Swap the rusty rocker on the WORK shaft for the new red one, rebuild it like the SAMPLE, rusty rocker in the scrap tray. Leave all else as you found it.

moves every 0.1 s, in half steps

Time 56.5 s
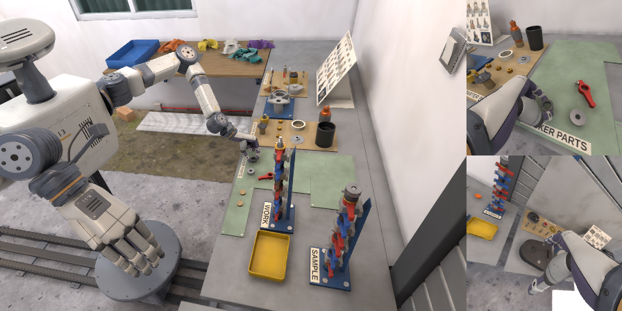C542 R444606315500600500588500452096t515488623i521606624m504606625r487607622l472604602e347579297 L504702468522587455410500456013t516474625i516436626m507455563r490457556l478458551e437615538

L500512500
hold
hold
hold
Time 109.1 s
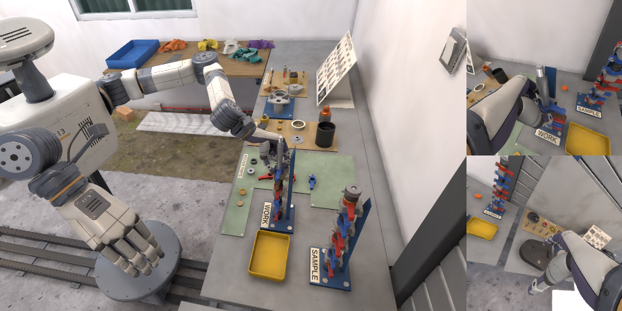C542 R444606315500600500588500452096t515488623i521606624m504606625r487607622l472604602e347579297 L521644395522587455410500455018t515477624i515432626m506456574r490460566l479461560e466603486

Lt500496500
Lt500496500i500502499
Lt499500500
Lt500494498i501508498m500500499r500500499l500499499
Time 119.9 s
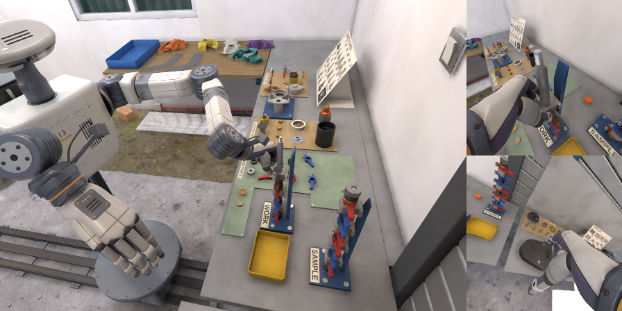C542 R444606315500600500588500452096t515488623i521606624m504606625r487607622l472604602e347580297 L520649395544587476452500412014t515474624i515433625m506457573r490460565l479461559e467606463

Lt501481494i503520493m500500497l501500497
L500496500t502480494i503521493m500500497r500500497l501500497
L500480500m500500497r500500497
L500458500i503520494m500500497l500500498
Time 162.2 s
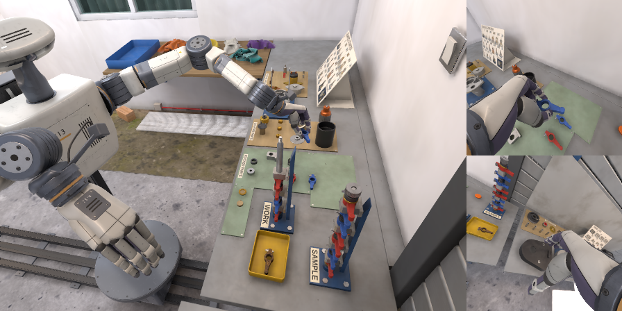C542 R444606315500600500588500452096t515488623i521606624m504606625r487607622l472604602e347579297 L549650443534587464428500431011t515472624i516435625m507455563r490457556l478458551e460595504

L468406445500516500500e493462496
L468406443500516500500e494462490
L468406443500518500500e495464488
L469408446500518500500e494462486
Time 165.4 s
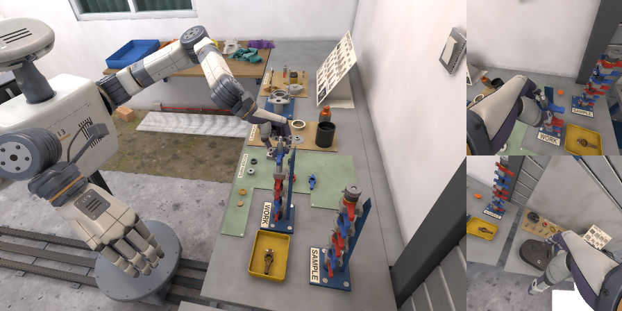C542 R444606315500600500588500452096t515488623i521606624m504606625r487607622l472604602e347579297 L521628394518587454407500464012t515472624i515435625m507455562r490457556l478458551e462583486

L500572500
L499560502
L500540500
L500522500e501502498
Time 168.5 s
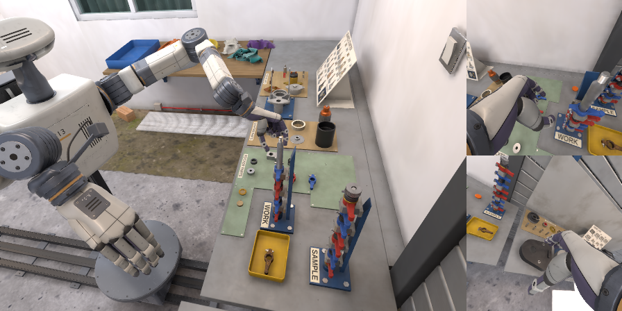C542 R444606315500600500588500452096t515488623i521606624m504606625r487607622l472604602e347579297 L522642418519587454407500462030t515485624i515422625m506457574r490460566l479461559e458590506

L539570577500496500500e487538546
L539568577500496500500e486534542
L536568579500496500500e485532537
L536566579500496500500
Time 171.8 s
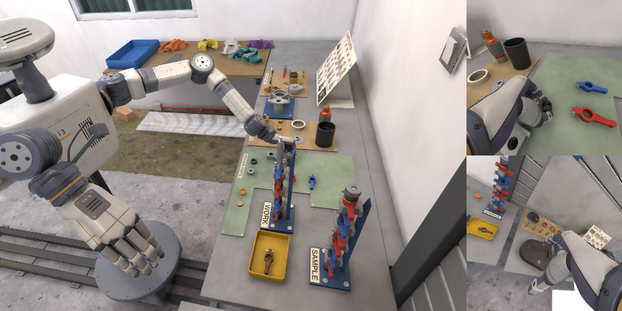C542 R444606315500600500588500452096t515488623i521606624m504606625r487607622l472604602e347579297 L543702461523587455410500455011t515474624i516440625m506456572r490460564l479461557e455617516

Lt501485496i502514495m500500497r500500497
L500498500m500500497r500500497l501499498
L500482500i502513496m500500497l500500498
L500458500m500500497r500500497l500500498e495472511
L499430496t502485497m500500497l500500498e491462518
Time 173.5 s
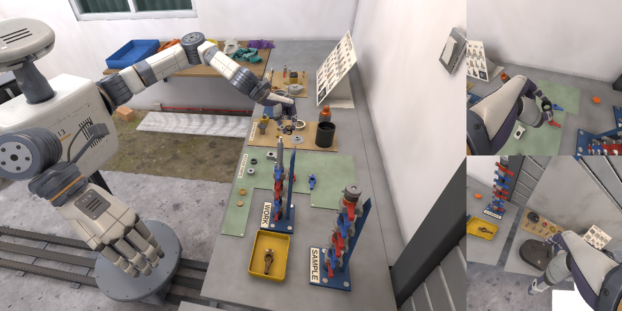C542 R444606315500600500588500452096t515488623i521606624m504606625r487607622l472604602e347579297 L535639437523587455410500455011t515473624i515440625m507455563r490458556l478458551e454595516

L485406450e510454463
L485404450
L483406448
L483410443
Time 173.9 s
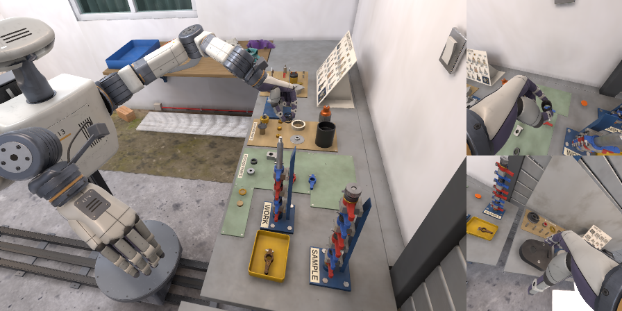C542 R444606315500600500588500452096t515488623i521606624m504606625r487607622l472604602e347579297 L531619427523587455410500455011t515473624i515440625m507455563r490458556l478458551e455586509

L478420436e507454446
L474440422e507454438
L470462408
L469488404
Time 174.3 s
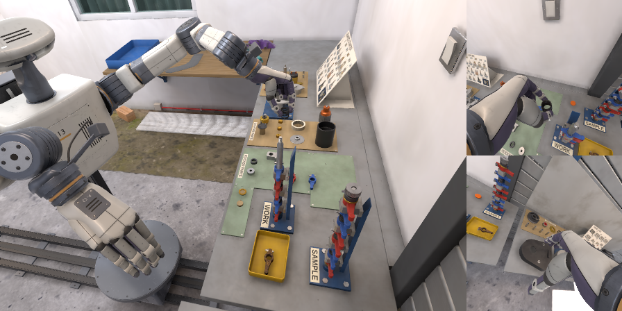C542 R444606315500600500588500452096t515488623i521606624m504606625r487607622l472604602e347579297 L526606411522587455410500455011t515473624i515440625m507455563r490458556l478458551e457578496

L471506409
L478514431
L486516454e504494464
L493508479
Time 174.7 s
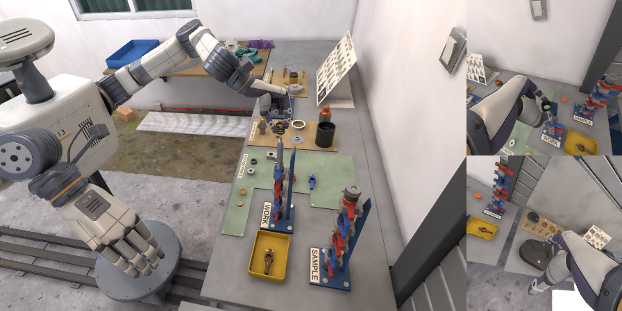C542 R444606315500600500588500452096t515488623i521606624m504606625r487607622l472604602e347579297 L521608396522587455411500455011t515473624i515440625m507455563r490458556l478458551e459576484

hold
hold
hold
L504514501
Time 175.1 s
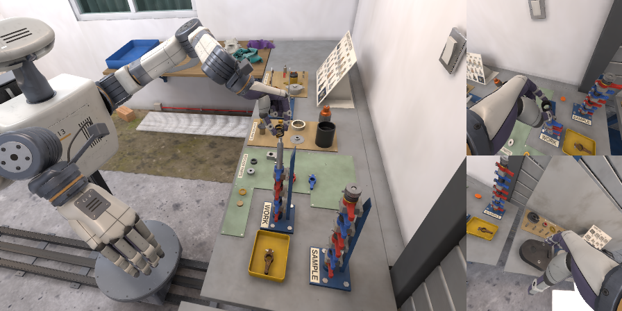C542 R444606315500600500588500452096t515488623i521606624m504606625r487607622l472604602e347579297 L521608395523587455410500455011t515473624i515440625m507455563r490458556l478458551e459576484

L506528502
L503540503
L501544502
L502554501
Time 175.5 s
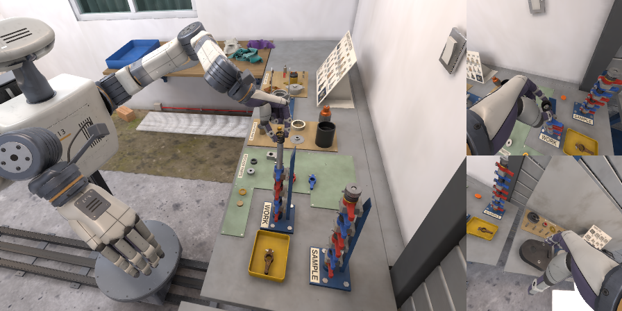C542 R444606315500600500588500452096t515488623i521606624m504606625r487607622l472604602e347579297 L521615396522587455410500455011t515473624i515440625m507455563r490458556l478458551e460579484

L500560500e508520502
L500572500e508522502
L500574500e508524500
L500572500
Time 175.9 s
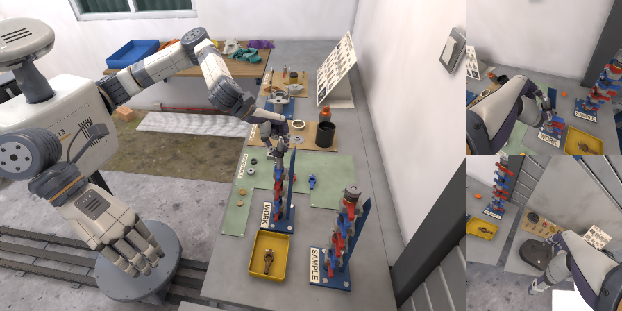C542 R444606315500600500588500452096t515488623i521606624m504606625r487607622l472604602e347579297 L522629395522587455410500456011t515473624i515440625m507455563r490458556l478458551e462584485

L500558500
L500540500
L500524500
hold
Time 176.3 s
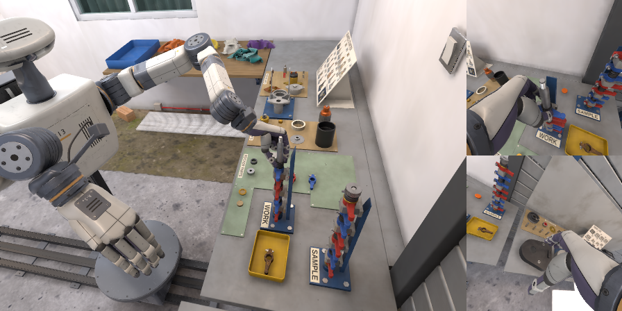C542 R444606315500600500588500452096t515488623i521606624m504606625r487607622l472604602e347579297 L522638395523587455410500456011t515473624i515440625m507455563r490458556l478458551e463588485

hold
hold
Lt501489497i502510497r500499500
Lt500496499i500503499
Lt500501500i500499500r500501500
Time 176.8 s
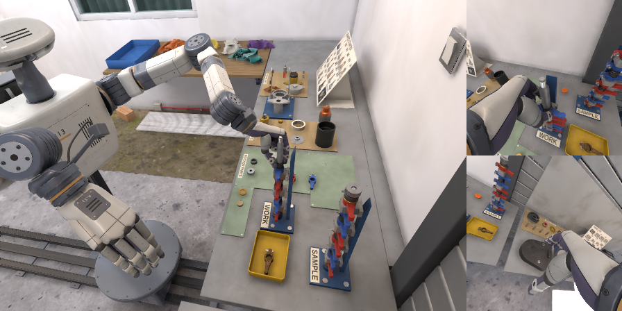C542 R444606315500600500588500452096t515488623i521606624m504606625r487607622l472604602e347579297 L522639395522587455410500455012t515474624i516439625m507455563r490457556l478458551e463588485

Lt500503500i499497500r500501500
Lt500505500i500496500
Lt500516500i500481500m500502503r500501504l500502504
Lt500511500i500484500m500503505l500501503
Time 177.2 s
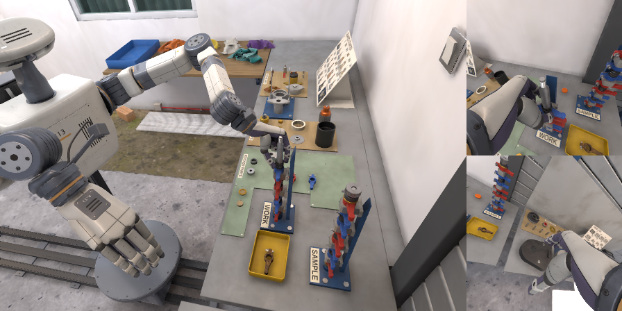C542 R444606315500600500588500452096t515488623i521606624m504606625r487607622l472604602e347579297 L522639395523587455410500455022t515481624i515431626m507456564r491459557l478459551e463588485

Lt500505500m500501509r500501507l501502505
Lm500500506l501501503
Lm500499505r500501503
Lr500500502l500500502
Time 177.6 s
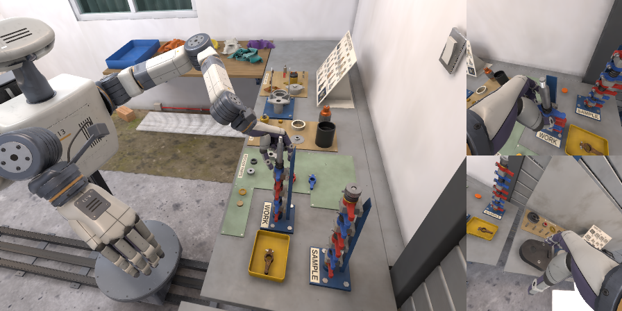C542 R444606315500600500588500452096t515488623i521606624m504606625r487607622l472604602e347579297 L522639395522587455410500455032t515486624i515420626m507457573r491460564l479461556e463588485

Lm500499502r500500502
L499496502l500500502
L495484509l500500502
L490468520
L481456538
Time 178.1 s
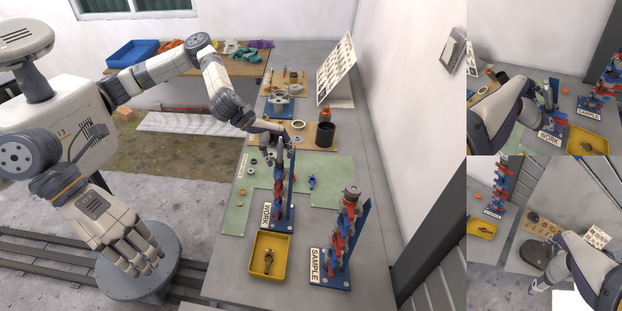C542 R444606315500600500588500452096t515488623i521606624m504606625r487607622l472604602e347579297 L521636397523587455411500455033t515486624i515420626m507456574r491460565l478461559e463587487

L476456556e480478557
L498492568
L527534566
L553566556501502502500
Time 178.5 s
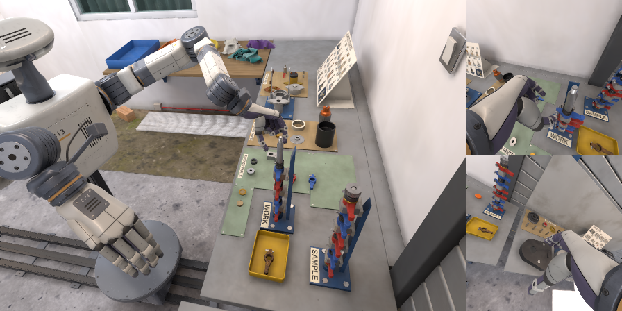C542 R443606315500600500588500452096t515488623i521606624m504606625r487607622l472604602e347579297 L520633410523586455410500455033t515486624i515420626m507456574r491460565l478461559e460587499

L564576545500504500500
L566580539500504500500e505538512
L564576539e505532505
L564574539500502500500e506532500
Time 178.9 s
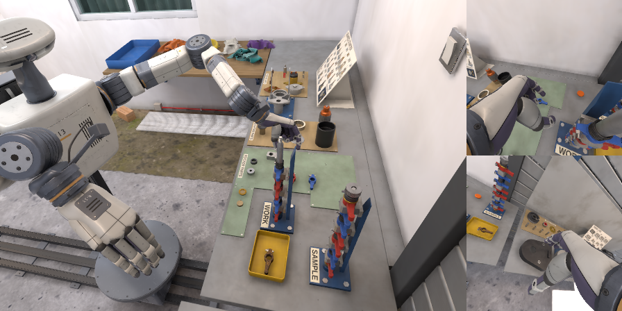C542 R444606315500600500588500452096t515488623i521606624m504606625r487607622l472604602e347579297 L534649419521587455409500458033t515486624i515420626m507456574r491460565l478461559e461595502

L564576539e507536496
L564578539500502500500e509536490
L564578539e511540484
L562576538499502498500e509538484
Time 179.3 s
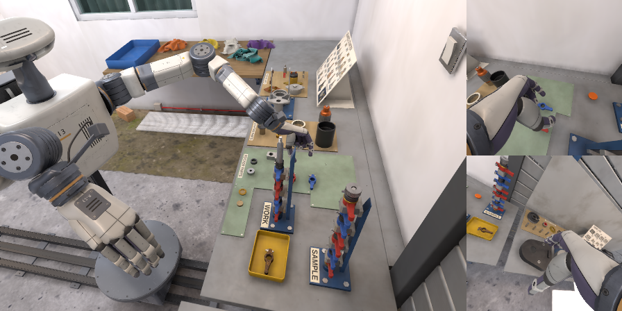C542 R444606315500600500588500452096t515488623i521606624m504606625r487607622l472604602e347579297 L547665427520587455409499459033t515486624i515420626m507456574r491460565l478461559e462602500

L561576536499502498500e511542476
L553578532500502500500e510544472
L543582524500502500500e510542465
L529580516
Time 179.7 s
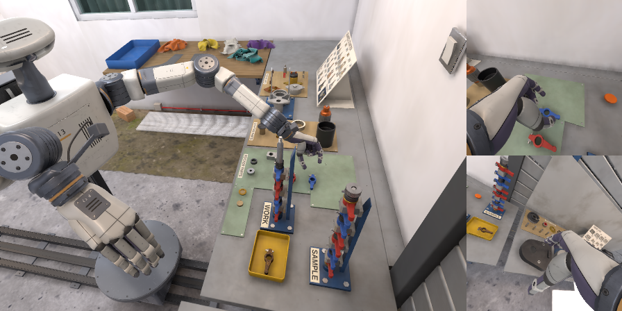C542 R444606315500600500588500452096t515488623i521606624m504606625r487607622l472604602e347579297 L558682433519587454408499461033t515486624i515420626m507456574r491460565l478461559e464611494

L516576509
L507564504
L503548503
L502524501
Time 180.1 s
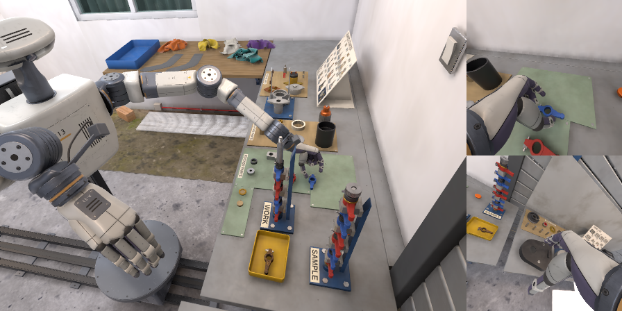C542 R444606315500600500588500452096t515488623i521606624m504606625r487607622l472604602e347579297 L560695435519587454408500461033t515486624i515420626m507456574r491460565l478461559e465619489

L500508500
hold
hold
L500500500
L500502500t500495500i500505500
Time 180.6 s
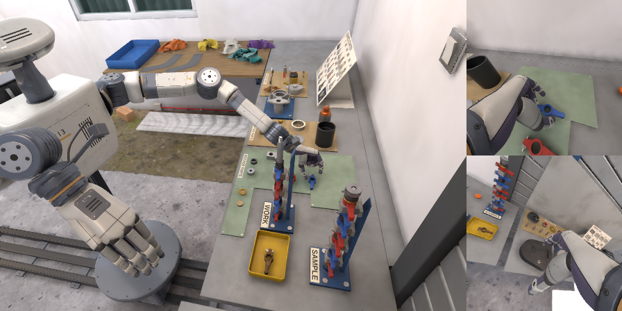C542 R444606315500600500588500452096t515488623i521606624m504606625r487607622l472604602e347579297 L560696435520586454408500461032t515486624i515420626m507456574r491460565l478461559e465620489

L500512500
L501524498t500495500i500505500
L501530498t500496500i500506500
L501528498t500496500i500506500
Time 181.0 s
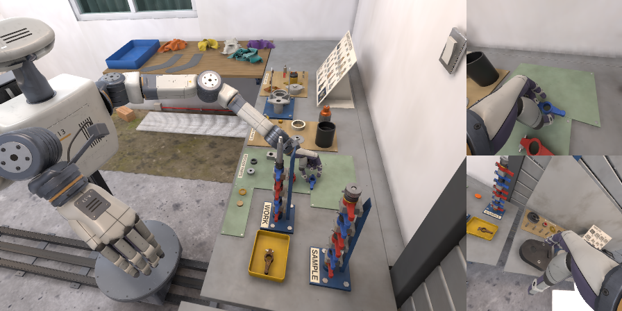C542 R444606315500600500588500452096t515488623i521606624m504606625r487607622l472604602e347579297 L560701435520587454408500461023t515480624i515428626m507456574r491460565l478461559e465623487

L499522498t500496500i500506500
L500516500t500496500i500506500
Lt500496500i500506500
Lt499496500i500506500
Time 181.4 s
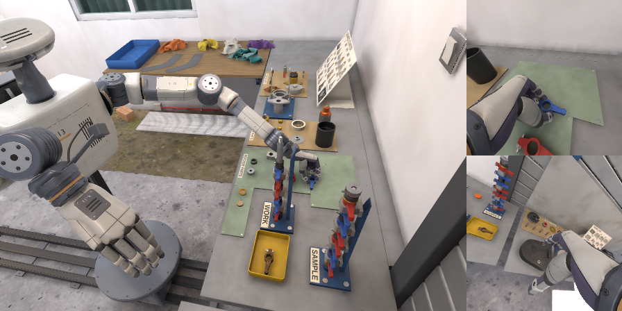C542 R444606315500600500588500452096t515488623i521606624m504606625r487607622l472604602e347579297 L560703435520587454408500461015t515476625i515434626m507456574r491460565l478461559e465625486

Lt500495500i500501500
Lt500496499i501506498
Lt501489497i502513496m500500497r499500498l501500498
Lt502483495i503520493r500500497
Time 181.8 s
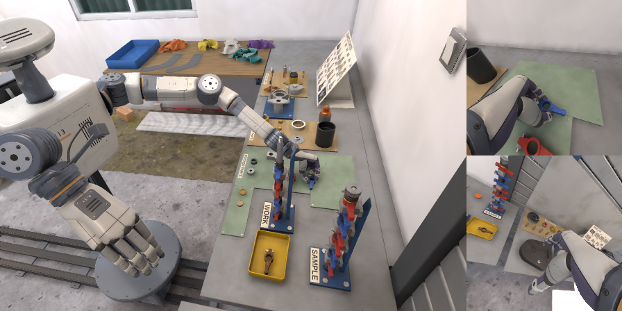C542 R444606315500600500588500452096t515488623i521606624m504606625r487607622l472604602e347579297 L560703435520587454408500461013t515474624i515436625m507456572r490460564l479461558e465625486

Lt502481495m500500497r500500497l501500497
Li503519494m500500497r500500497
Lm500500497r500500497l501500498
L498496499m500500497r500500497l500500498
L500480500m500500497r500500497l500500498
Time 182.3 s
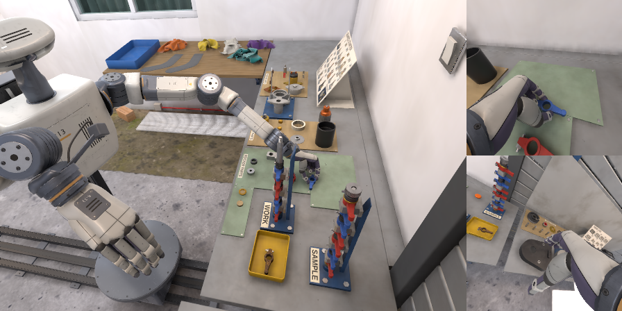C542 R444606315500600500588500452096t515488623i521606624m504606625r487607622l472604602e347579297 L560703435520587454408500461013t515474624i516437625m507456568r490460560l479461555e465625486

L500456500e505468512
L499426498m500500497r500499498l500499498
L493402494
L487392488500498500500m500500497r499499498l500499498
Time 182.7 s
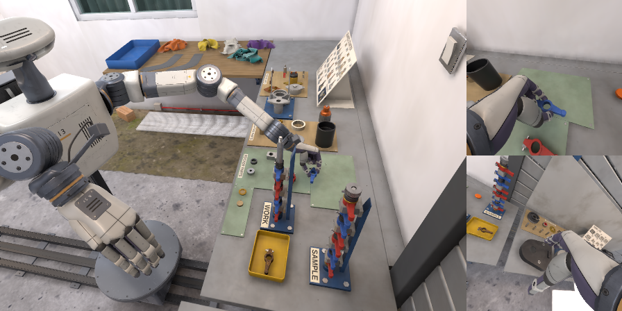C542 R444606315500600500588500452096t515488623i521606624m504606625r487607622l472604602e347579297 L560690434520586454408500460013t515474624i516437625m507456565r491459558l479460553e465616491

Re502500501 L482388483e494438529
L475390477500498500500e494436523
L472392474m500499499r500498499l500499499
L471394471502496501500
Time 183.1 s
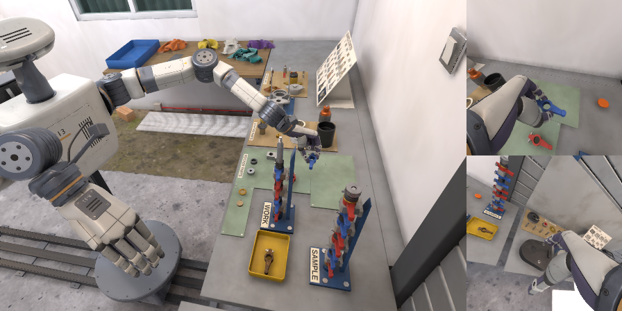C542 R444606315500600500588500452096t515488623i521606624m504606625r487607622l472604602e347579297 L555667429521586454409500459013t515474624i516437625m507455563r490459556l478459551e464604496

L473394472
L473396472499498502500e493454502
L471394471499498502500e492452500
L471394469500496500500e491452493
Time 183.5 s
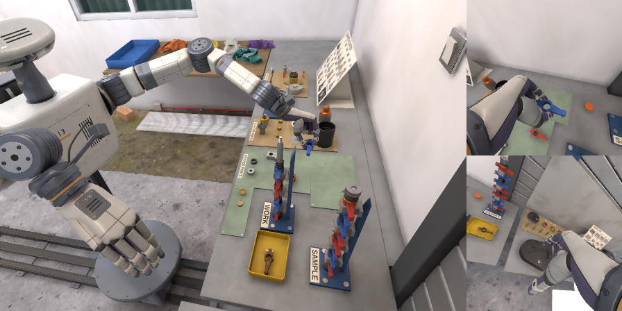C542 R444606315500600500588500452096t515488623i521606624m504606625r487607622l472604602e347579297 L549645424521587455410500457013t515474624i516437625m507455562r490457556l478458551e462595497

L471394469e492454492
L471392469500498500500t503480494e491454487
L471394471500498500500e492454483
L467396468500496500500e491456479
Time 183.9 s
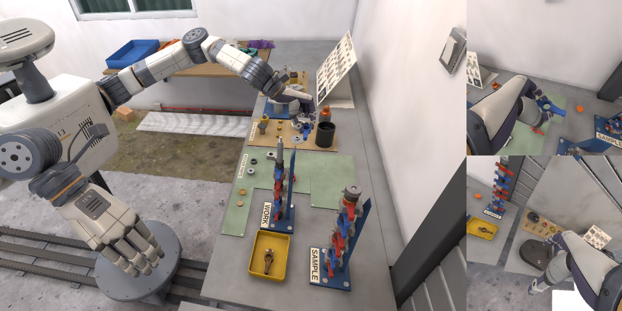C542 R444606315500600500588500452096t515488623i521606624m504606625r487607622l472604602e347579297 L543624418523587456411500455013t515474624i515436626m507455562r490457556l478458551e460585495

L461400462e491454475
L448424448500498500500e492458469
L435450434e493464465
L429480426e496474462
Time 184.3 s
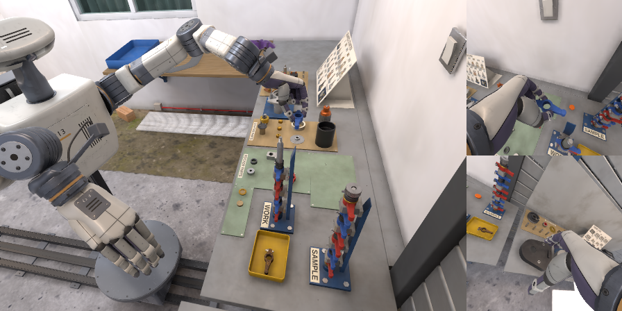C542 R444606315500600500588500452096t515488623i521606624m504606625r487607622l472604602e347579297 L533607407524587456412500453013t516474624i515436626m507455562r490457556l478458551e458577489

L431502429e498482462
L447512446e500488471
L464514465
L483510485
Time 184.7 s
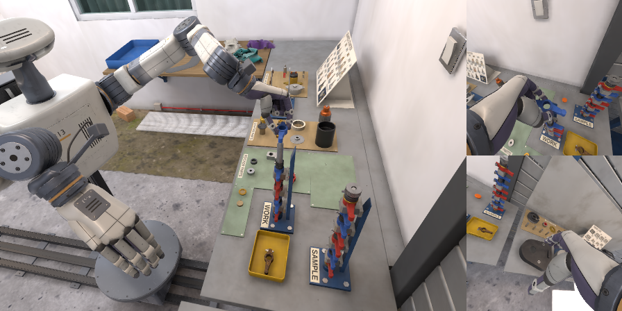C542 R444606315500600500588500452096t515488623i521606624m504606625r487607622l472604602e347579297 L521609396524587456412501453013t516474624i515436626m507455562r490457556l478458551e458574483

hold
hold
hold
L502514501499498502500
L503530503
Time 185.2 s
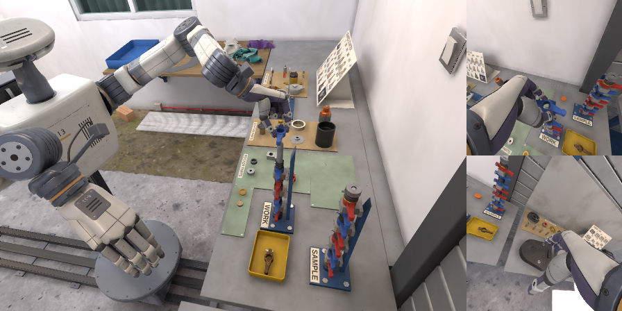C542 R444606315500600500588500452096t515488623i521606624m504606625r487607622l472604602e347579297 L521610395524587456412500453013t516474624i515436626m507455562r490457556l478458551e459574482

L503542503500498500500
L501548502
L500556500
L498564499e508520502
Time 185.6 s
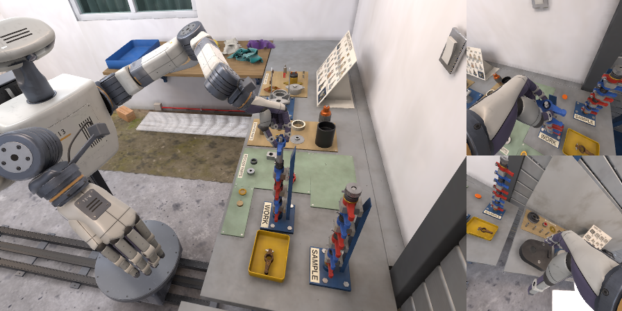C542 R444606315500600500588500452096t515488623i521606624m504606625r487607622l472604602e347579297 L521620395524587456412500452013t516474624i515436626m507455562r490457556l478458551e460579483

L500566500e508520500
L500560500e508520500
L500542500
L499526502
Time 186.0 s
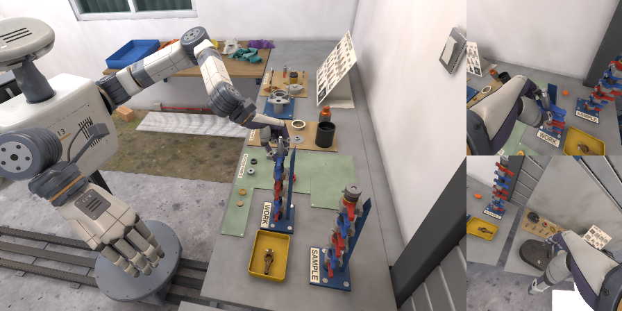C542 R444606315500600500588500452096t515488623i521606624m504606625r487607622l472604602e347579297 L521632395524587456412500452013t516474624i515436626m507455562r490457556l478458551e462583483

L500510500
hold
hold
hold
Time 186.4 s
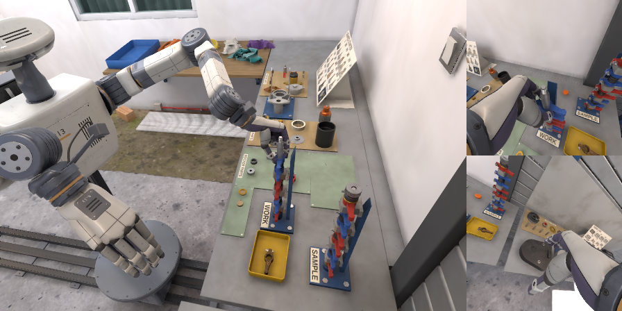C542 R444606315500600500588500452096t515488623i521606624m504606625r487607622l472604602e347579297 L521633395524587456412500452013t516474624i515436626m507455562r490457556l478458551e462583483

Lt501490498i501510497
Lt500499500i500501500
Lt500502500i500498500
Lt500504500i500496500
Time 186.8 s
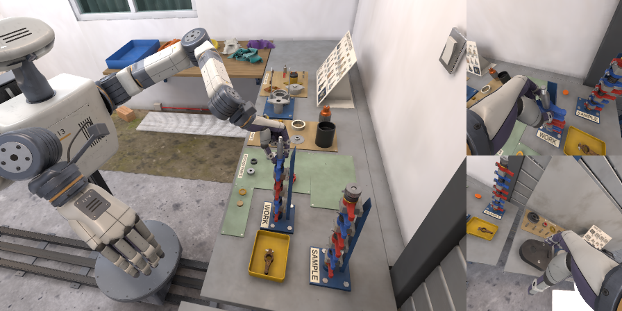C542 R444606315500600500588500452096t515488623i521606624m504606625r487607622l472604602e347579297 L521633395524587456412500452016t516476625i515434626m507455562r490457556l478458551e462583483

Lt500510500i500488500m500500502r500501502l500501501
Lt500514500i500484500m500501506r500503503l501503503
Lt500508500i500489500r500502506l501502505
Lm499500506r500501504
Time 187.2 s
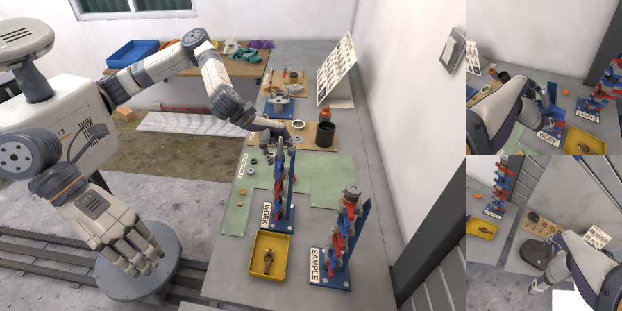C542 R444606315500600500588500452096t515488623i521606624m504606625r487607622l472604602e347579297 L521633395524587456412500452035t516488625i515419626m507456568r490460561l479461555e462583483

Lm499500506r500500503l500500502
Lt499499500m500501505r500500502l500500502
Lm500501503r500500502
Lr500500502
L496490505r500500502l501500502
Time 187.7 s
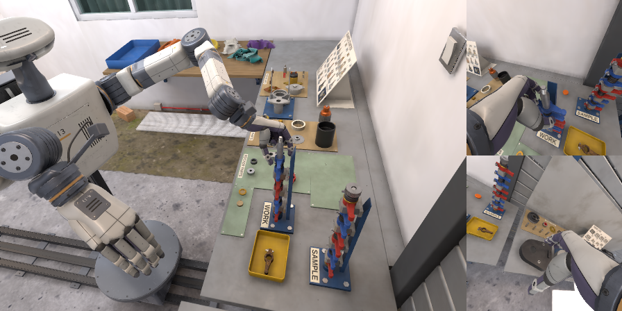C542 R444606315500600500588500452096t515488623i521606624m504606625r487607622l472604602e347579297 L521633395524587456412500452034t515487625i515419626m506457574r490460564l478461557e462583483

L492474514r500500502
L483458531r500500502l500500502
L473452551l500500501
L472472571500496500500e479488569
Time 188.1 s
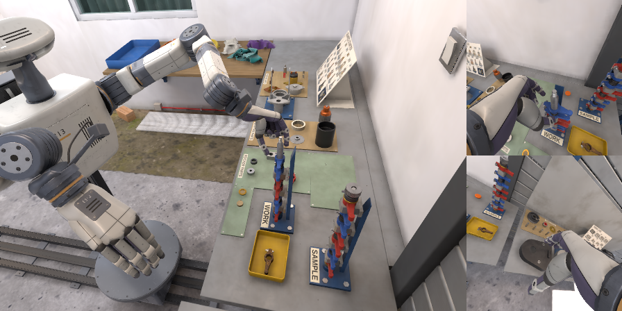C542 R444606315500600500588500452096t515488623i521606624m504606625r487607622l472604602e347579297 L518626401524587456412500452033t515487625i515419626m506457574r490460566l479461559e460581490

L482508586500492500500e480504573
L496544590500488500500e484524570
L505566587500484500500e489536563
L508572583500484500500e489536553
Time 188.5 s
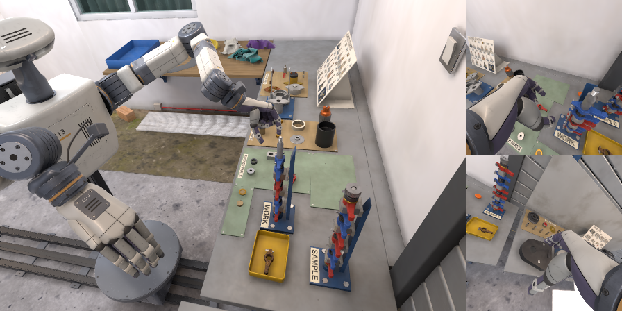C542 R444606315500600500588500452096t515488623i521606624m504606625r487607622l472604602e347579297 L516632419528586458416500445033t515487625i515419626m506457574r490460566l479461559e457584504

L508574581502484501500e488536551
L508572581499484502500e488538544
L508572581499482502500e486538544
L510574582500482500500e484536541
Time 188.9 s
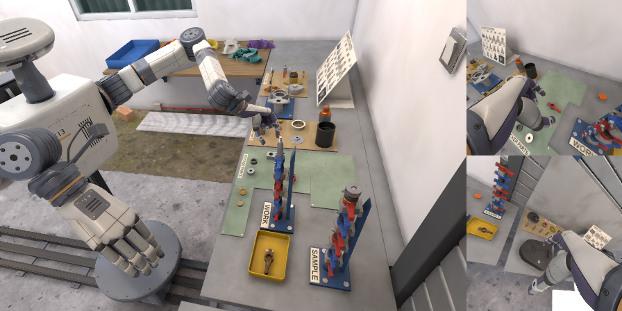C542 R444606315500600500588500452096t515488623i521606624m504606625r487607622l472604602e347579297 L518647436532586461423500436033t515487625i515419626m506457574r490460566l479461559e454592515

L510574582500484500500e482544543
L509572579500484500500e483552539
L508572581500482500500e482546534
L508572581500482500500
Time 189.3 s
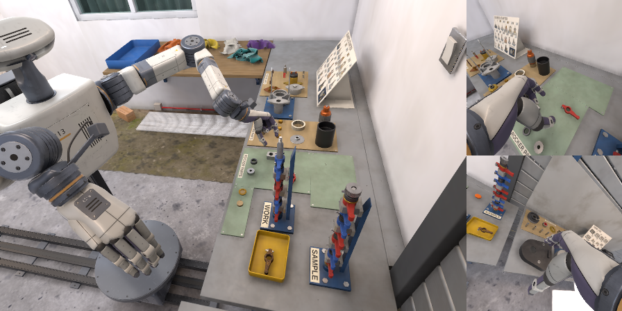C542 R444606315500600500588500452096t515488623i521606624m504606625r487607622l472604602e347579297 L520663453537587466432500427033t515487625i515419626m506457574r490460566l479461559e450601523

L508574581500484500500
L511574574502486501500e482534526
L509578563500488500500e489532516
L505580547500490500500e499528504
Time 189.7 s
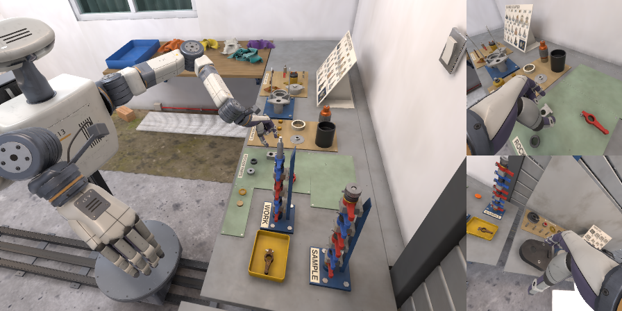C542 R444606315500600500588500452096t515488623i521606624m504606625r487607622l472604602e347579297 L522678469540587470440500420033t515487625i515419626m506457574r490460566l479461559e446608528

Re498500499 L503582532501492498500e504530495
L501574517
L500558506
L500536500
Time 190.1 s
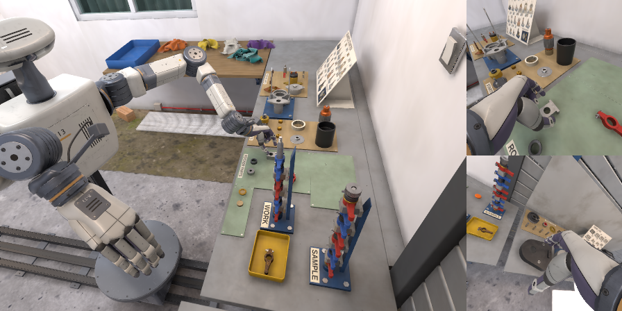C542 R444606315500600500588500452096t515488623i521606624m504606625r487607622l472604602e347579297 L523693473541586471443500418033t515487625i515419626m506457574r490460566l479461559e448613526

L500516500
hold
hold
L500512500t500495500i500505500
